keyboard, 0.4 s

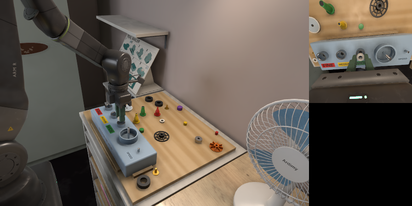R -114 459 642, 0 100 0, 53 0 -85, 23. Base. Camera 1464, 2 52 85, 100 -5 0

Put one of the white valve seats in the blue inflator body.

> d1 f7 x10
